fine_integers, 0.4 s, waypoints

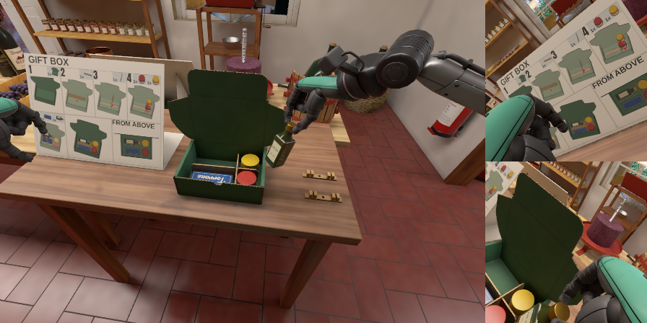R 532 -202 217, 8 26 -96, 97 18 13, 8, tips 16 30 124, 17 63 126, 7 45 62, -10 43 56, -22 41 51. L 575 341 192, 26 -3 -96, -96 11 -26, 36, tips 15 -12 124, 15 -81 125, 6 -43 74, -10 -40 66, -22 -39 59. Base. Head -10 35. Camera 149 -15 484, 72 -14 -68, -17 -98 2
53153,-20161,21725,-19087,-23289,-3932,847,1563,3045,12412,1748,6279,12584,661,4506,6248,-977,4276,5552,-2174,4148,5092,57464,34060,19246,-19622,22061,-2984,3579,1481,-1152,12423,1503,-8128,12526,631,-4333,7396,-970,-4007,6605,-2157,-3905,5935,0,0,0,-1739,6119

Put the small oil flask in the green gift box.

55478,-13844,21769,-21816,-19712,-4725,0,1962,4947,11712,1846,4265,11818,662,4508,6240,-996,4260,5562,-2117,4098,5140,57481,34071,19244,-19621,22062,-2989,3605,1479,-1167,12423,1505,-8143,12527,633,-4327,7359,-976,-4048,6550,-2110,-3908,5863,-3,-1,0,-1732,6122
